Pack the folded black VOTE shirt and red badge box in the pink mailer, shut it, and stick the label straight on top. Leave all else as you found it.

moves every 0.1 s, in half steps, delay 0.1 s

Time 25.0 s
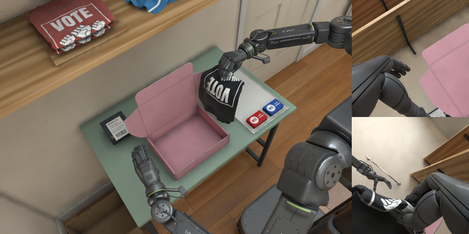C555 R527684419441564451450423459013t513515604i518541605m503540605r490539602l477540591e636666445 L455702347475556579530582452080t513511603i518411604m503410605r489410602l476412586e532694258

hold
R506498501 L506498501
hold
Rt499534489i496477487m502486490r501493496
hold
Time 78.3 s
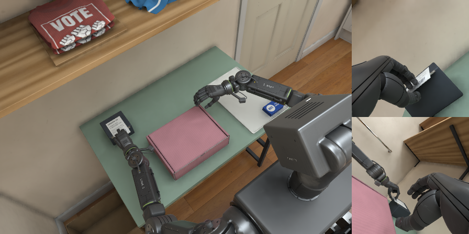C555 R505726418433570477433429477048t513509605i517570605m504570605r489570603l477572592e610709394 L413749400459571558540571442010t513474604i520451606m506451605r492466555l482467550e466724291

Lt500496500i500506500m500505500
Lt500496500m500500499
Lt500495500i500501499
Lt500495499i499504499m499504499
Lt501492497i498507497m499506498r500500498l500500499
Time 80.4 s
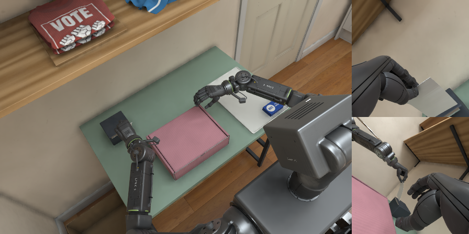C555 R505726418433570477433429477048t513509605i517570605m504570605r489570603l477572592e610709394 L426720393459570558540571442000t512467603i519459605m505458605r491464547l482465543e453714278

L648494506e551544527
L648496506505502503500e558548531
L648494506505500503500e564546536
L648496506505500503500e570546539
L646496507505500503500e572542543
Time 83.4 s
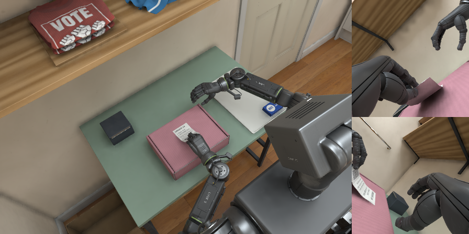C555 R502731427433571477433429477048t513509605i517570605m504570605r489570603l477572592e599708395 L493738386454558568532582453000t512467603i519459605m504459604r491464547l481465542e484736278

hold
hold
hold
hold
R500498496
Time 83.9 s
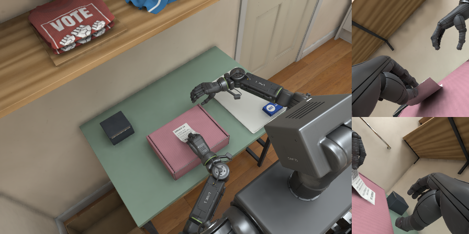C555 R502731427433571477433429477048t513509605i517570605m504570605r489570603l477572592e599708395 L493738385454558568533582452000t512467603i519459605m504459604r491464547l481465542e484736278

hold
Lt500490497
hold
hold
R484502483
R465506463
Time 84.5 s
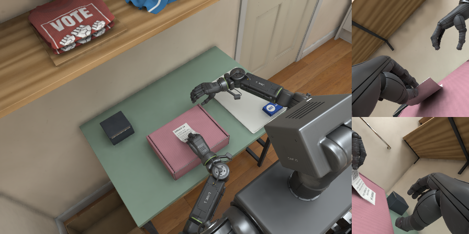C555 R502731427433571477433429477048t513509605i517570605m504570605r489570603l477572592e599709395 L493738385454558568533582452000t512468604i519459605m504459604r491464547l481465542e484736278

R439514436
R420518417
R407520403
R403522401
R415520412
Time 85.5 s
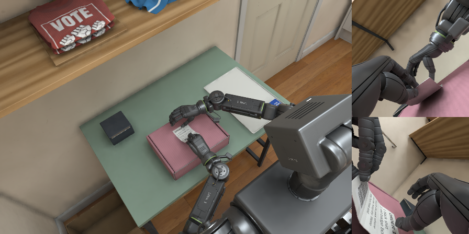C555 R477739403434571477433429477048t513509605i517570605m504570605r489570603l477572592e587715389 L493738385454558568533582452000t512468604i519459605m504459604r491464547l481465542e484736278

R493522492
hold
Rt499496500
Rt499494500
Rt499492500 L501498498
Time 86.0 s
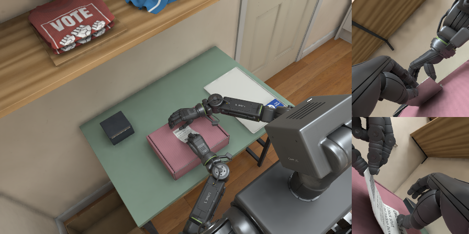C555 R476742402433571477433429477042t513515604i517570605m504570605r489570603l477572592e585717387 L493738385454558568533582453000t512468604i519459605m504459604r491464547l481465542e484736278

Rt499491500
Rt499490501 Lt500492497i499505498m500505497
Rt499489501 Lt500497499i500502499m500502499
R501504498t499488501 Lt500501500i500499500m500499500
Rt498487500 Lt500501500i500499500m500498500
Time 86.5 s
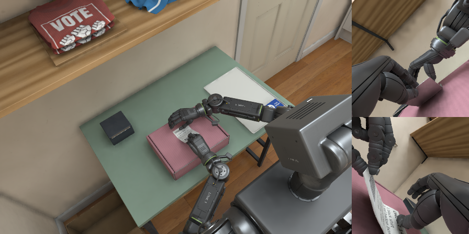C555 R476742402434571477433430477043t513514604i517570605m504570605r489570603l477572592e585717388 L493738385454558568533582453000t511468604i519459605m504459604r491464547l481465542e484736278

Rt498486500 Lt500502500i500498500m500498500
Rt498485500 Lt500502500i500497500m500497500
Rt498484499 Lt500506500i500492500m500493500r500501501l500500501
Lt501513500i500486501m500487501r500500503l501502502
Rt499483499 Lt501514500i500488500m501488501r500501504l500501503
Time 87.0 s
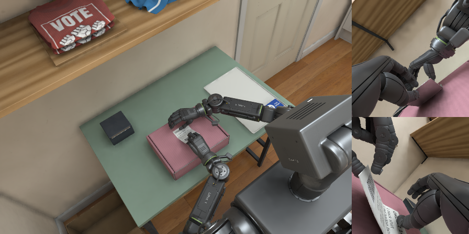C555 R476742401433571477433429477044t513513604i517570605m504570605r489570603l477572592e585717388 L493738385454558568533582453007t512473604i519453605m504453604r491464548l481465543e484736278

Rt499482499 Lt501512500l501502504
Li501497500r501502503l501500505
Rt498481499 Lr501501503l501500503
Rt498481499 Lt501501500r500501504l500500502
Lt501499500r500500502l500500501
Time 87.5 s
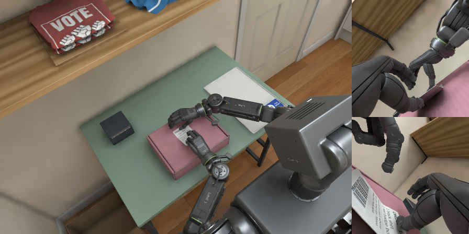C555 R476742401433571477433429477045t513512604i517570605m504570605r489570603l477572592e585717388 L493738385454557568533582453031t513487604i520443605m505443605r492466553l482467549e484736278

Lt501498500r500500502l500500501
Rt499481498 Lt501497500
Lt500497500
Lt500496500
Rt499482498 Lt499495500
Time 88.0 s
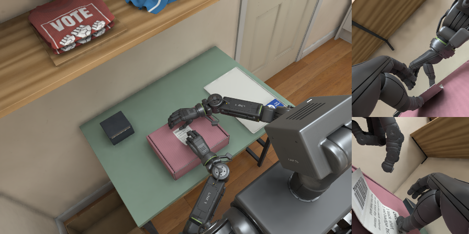C555 R476742401433571477433429477045t513511604i517570605m504570605r489570603l477572592e585717388 L493738385454558568533582453028t513484604i520442606m505443605r492466556l482467550e484736278

hold
Rt500483498
Rt500484498 L502500501
Rt500486498 L501502503
Rt500487499
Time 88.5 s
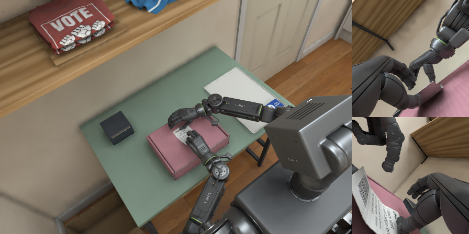C555 R476742401433571477433429477046t513511602i517570605m504570605r489570603l477572592e585717387 L493738385454558568533582453024t512480604i520442606m505443605r492466556l482467550e484736278

hold
hold
hold
L509492487t500506500i500494500m500494500
L514484473t500511500i500488500m500488500
Rt500487499 L507480461498502499500
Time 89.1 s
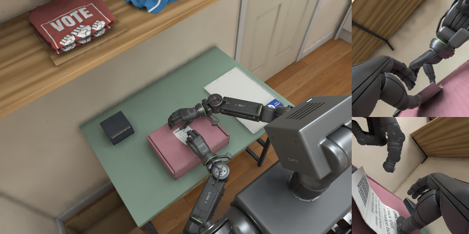C555 R476742401433571477433430477046t513511602i517570605m504570605r489570603l477572592e585717388 L493738385454558568533582453030t512482604i520439606m505439605r492466556l482467550e484736278

L490482454496504498500t500507500
L456488452493506496500e446478449
L425492449491510495500e422464438
L405494449489512494500e407450432
Rt501487500 L397494450488512493500e406440430
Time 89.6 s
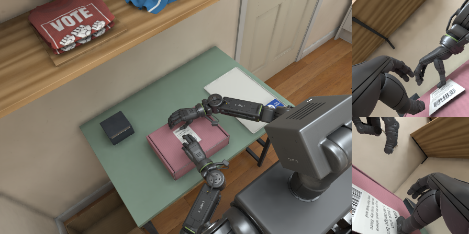C555 R476742401433571477433429477046t513511602i517570605m504570605r489570603l477572592e585717387 L487735376458561567532579448047t512491604i520431605m505431605r492466556l482467550e478733270

L409500458489510494500e422440438
L426510465491508495500e441450448
L450524478e467468464
L473536486496502498500
L488542493
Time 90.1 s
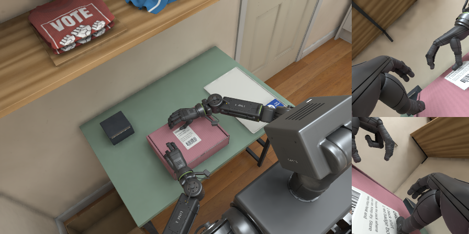C555 R476742401434571477433430476047t513510602i517570605m504570605r489570603l477572592e585717388 L472737369464566566532575442048t512491604i520431605m505431605r492466556l482467550e464723258

R506506497 L497540496
R518506478 L501530498
R532506456
R549508433 L502510501
R557508419e580524481 Lt500506501
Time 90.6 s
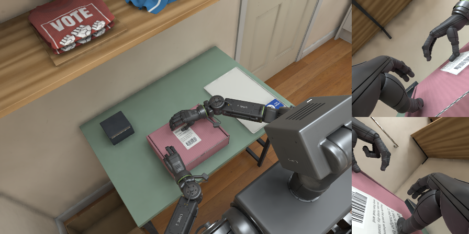C555 R478742398433571477433430476047t511509602i517570605m504570605r489570603l477572592e588717387 L471743368465567566532574441042t512486604i520431605m505431605r492466556l482467550e464723256

R559508414 Lt501507501
R556508416t505488500 Lt501509501
R533500429t506488500 L498504504500500500500t501511501
R507494445t506489500 Lt501512501
R484500462 Lt501513500
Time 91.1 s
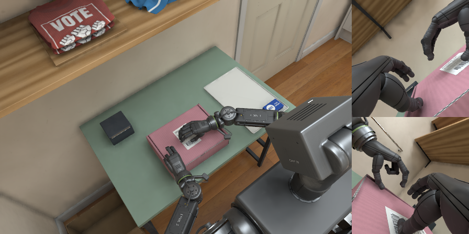C555 R487742383433571478433430476049t511508602i517570605m504570605r489570603l477572592e602720385 L471743368465567565532574441042t512485604i520431605m505431605r492466556l482467550e464724256

R468510479t505491499 Lt502513500
R460512508 Lt502514500
R454512535t502493500 Lt502515500
R448510560t499493500 Lt502516499
R442508576 Lt502517499
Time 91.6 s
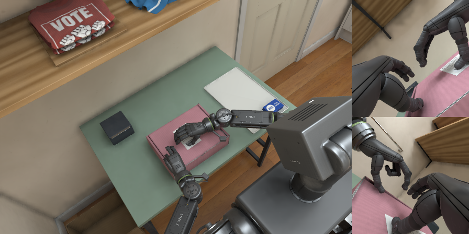C555 R482742383434571477433430477051t521506601i517570605m504570605r489570603l477572592e598720385 L471743368465567565532574441043t512486604i520431605m505431605r492466556l482467550e464723256

R441506582t494492500 Lt502517499
R446504580t493491500 Lt502518499
R471494568t491491500 Lt502518499
R498486555t490491500 Lt502519499
R530486550t488491499
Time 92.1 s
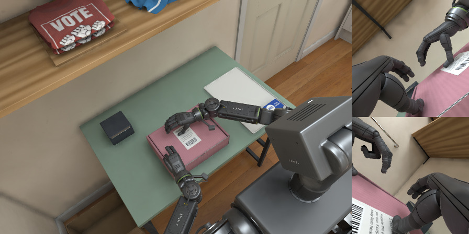C555 R472742397434571476433430477050t518507602i517570605m504570605r489570603l477572592e583717387 L471743368465567566532574441044t513488604i520431605m505431605r492466556l482467550e464724256

R550492547t490493499
R555506536t493497499
R549516519
R543518491t499498500 Lt502517499
R545514463t501497500
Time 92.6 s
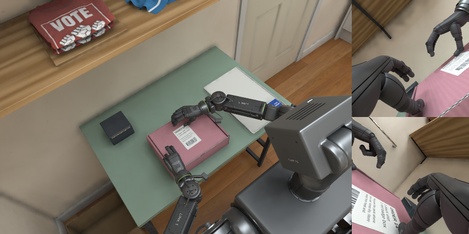C555 R480741404433571477433429477051t506505601i517570605m504570605r489570603l477572592e588716389 L471742368465567565532574441045t513488604i520431605m505431605r492466556l482467550e464723256

R551512439t503494501e571522481 Lt502516498
R557508422t506492501e580522477
R559508414t507491501
R556506416t509490501 Lt503515499
R540506437t509490501 Lt503513499
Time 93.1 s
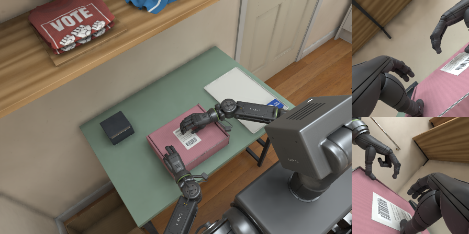C555 R490742392433571478433430476047t507510601i517570605m504570605r489570603l477572592e601719386 L471743369465567565532574441045t513489603i520431605m505431605r492466556l482467550e464723256

R525506461t509490500
Rt508490500
Rt507490500 L503506499
hold
hold
R508484498t506483499i500508500m500508500r500508500l501504499 L503494499t503520499i500492500m500492500
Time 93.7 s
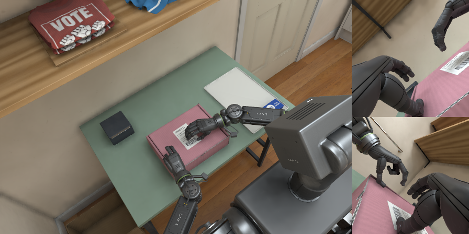C555 R494742387433571477433430476048t513509602i517570605m504570605r489570603l477572592e608720384 L471743369465567565532574441045t513488602i520431605m505431605r492466556l482467550e464723256

R518464500t506478499i500511500m500511500r500511500l500507498 L503482499t504523499i500489500m500489500
R536444510499506502500t504479498 L503468499
R556434518499512502500l500504499 L500456500
R584432529500522504500t496501501 L494446499502504501500
R609434538500532504500t495508504l500501500 L483440498t499503500
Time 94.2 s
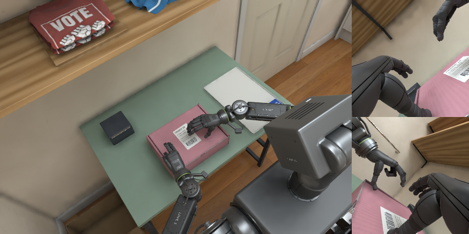C555 R500735389433571479432429479080t518488600i517580605m504580605r489581603l477580590e614716387 L471738369465567565532574441076t517509602i520420606m505420605r492466556l482467550e463723256

R624436543499538506500t495509504l500502499 L468438497504508502500t497494503e455458492
R630438544499540506500 L456438497504512502500t496492503
R628442545499540506500t499504501 L450442496504514502500
R622444542500538504500 L452448497504512502500
R601454536500534504500t500501500 L461458497504510502500
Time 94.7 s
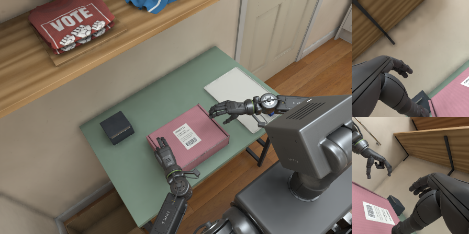C555 R523723398427568497432427497070t513497605i517580605m504580605r489581603l477580590e639704382 L464727369469566569527575440070t513503604i520420606m505420605r492466556l482467550e455715255

R579464526501526503500 L470468497
R550478517
L489490499502502501500
L496496498
hold
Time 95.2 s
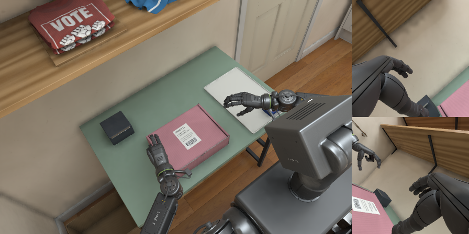C555 R535717403426567507433426506070t513498605i517580605m504580605r489581603l477580590e652697374 L459722369471565571524576440070t513502604i520420606m505420605r492466556l482467550e451709253

hold
hold
hold
hold
R501500498 L502500496
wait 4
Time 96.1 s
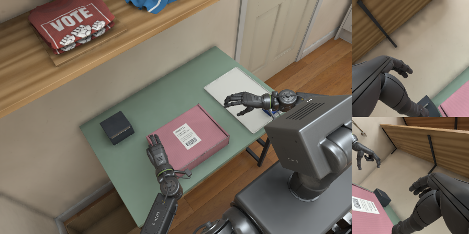C555 R536717403426567507433426506070t513498605i517580605m504580605r489581603l477580590e652697374 L459722368471564571524577440070t513502604i520420606m505420605r492466556l482467550e451709252

hold
hold
hold
hold
hold
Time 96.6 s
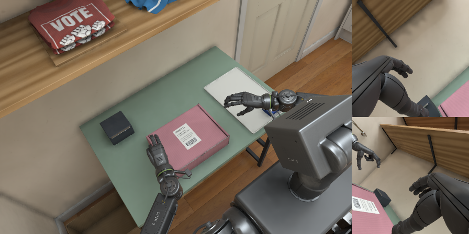C555 R536717403426567507433426506070t513498605i517580605m504580605r489581603l477580590e652697374 L459722368471564571524577440070t513502604i520420606m505420605r492466556l482467550e451709252

hold
hold
hold
hold
hold
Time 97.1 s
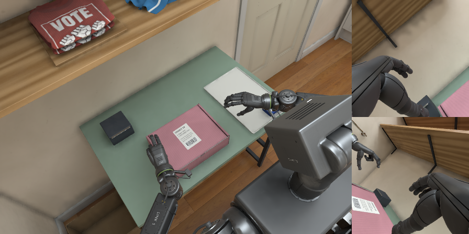C555 R536717403426567507433426506070t513498605i517580605m504580605r489581603l477580590e652697374 L459722368471564571524577440070t513502604i520420606m505420605r492466556l482467550e451709252

done
